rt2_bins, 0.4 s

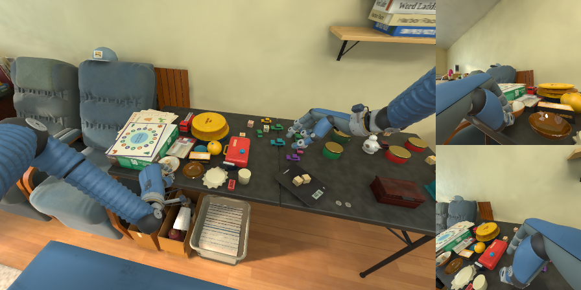R 771 -163 263, -14 63 -76, 98 22 0, 26, tips 27 39 197, 28 111 200, 11 70 119, -18 65 106. L 642 385 52, 73 -1 -69, -51 -67 -53, 0, tips 28 -63 197, 31 -87 200, 11 -72 101, -19 -69 90. Camera 105 20 764, 74 16 -66, 21 -98 0

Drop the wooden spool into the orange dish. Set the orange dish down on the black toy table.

0 128 128 128 128 128 128 212 128 128 128 128 128 128 128 128 128 128 128 128 128 128 120 128 128 128 255 128 128 128 128 128 128 128 128 128 128 128 128
